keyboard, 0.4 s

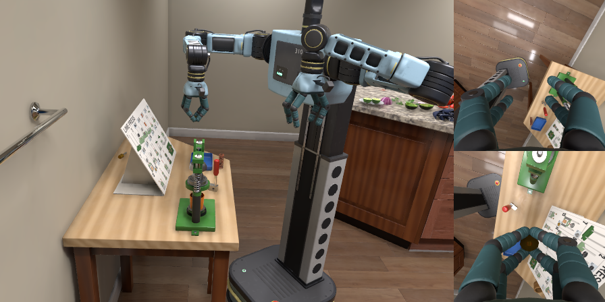R -92 391 1233, 0 100 1, -94 0 -34, 0, tips 19 -7 130, 19 8 130, -19 7 130, -19 -7 130. L 235 290 946, 1 100 0, -93 1 -37, 54, tips 18 35 131, 19 -35 131, -19 -36 131, -19 35 131. Base. Camera 1455, 2 39 92, 100 -6 0

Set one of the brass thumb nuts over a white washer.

R> d3 r24 s64 i1 q25
